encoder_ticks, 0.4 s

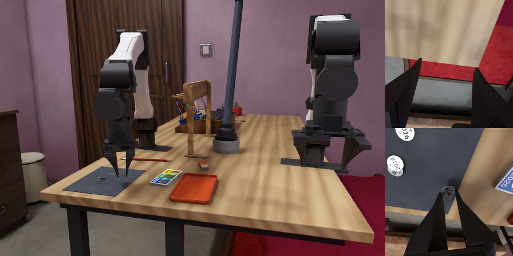R joints 19 26 91 55 88 -13, 411 -182 34, 11 8 -99, -53 85 1, 19. L joints 1 24 77 78 91 4, 396 296 111, 0 2 -100, -5 100 2, 75. Camera 1033 237 304, -92 -33 -20, -34 94 0
2266,2346,3086,2676,3049,1900,19,2057,2322,2930,2940,3084,2093,75

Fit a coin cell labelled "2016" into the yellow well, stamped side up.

2409,2328,3085,2742,3072,1969,18,2057,2322,2930,2940,3084,2093,75
